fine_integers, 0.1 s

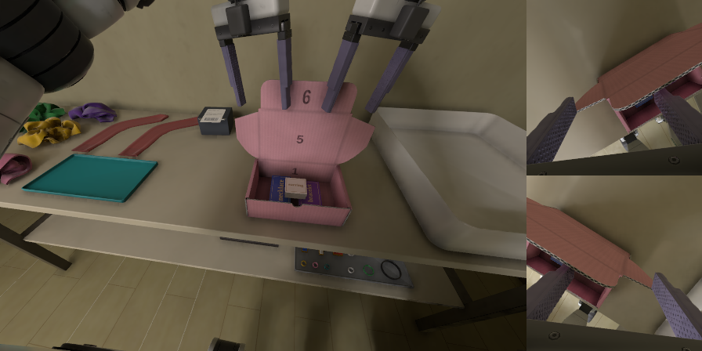R 562 -116 234, -1 14 -99, 41 -90 -13, 105. L 556 76 235, 0 -15 -99, -34 -93 14, 105. Base. Head 9 43. Camera 152 12 389, 72 11 -68, 15 -99 0
56237,-11560,23389,-29404,-6265,-321,10463,55610,7641,23516,29516,-5227,354,10455,0,0,0,1507,7518

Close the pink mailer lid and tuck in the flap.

56291,-11557,22651,-29406,-6248,-347,10463,55699,7573,22707,29568,-5197,451,10455,3,8,3,1497,7519
